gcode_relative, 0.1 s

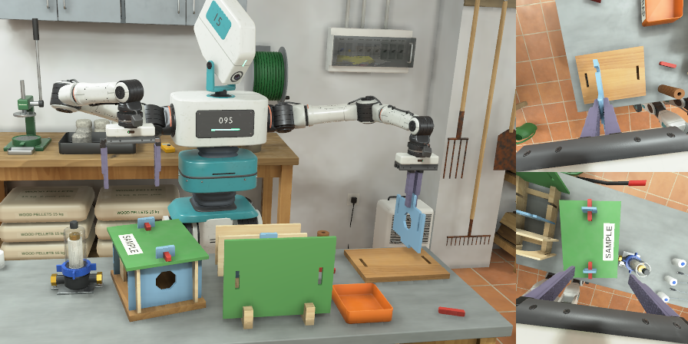R 419 -335 1111, 0 0 -100, 0 -100 0, 128. L 457 554 1004, -1 -1 -100, -12 -99 1, 9. Base. Camera 1951 -442 1592, -92 29 -28, 29 96 4

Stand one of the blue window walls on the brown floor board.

T2 G91 G1 X11.4 Y12.6 Z-4.1 A0.0 B0.0 C0.0 S0.0
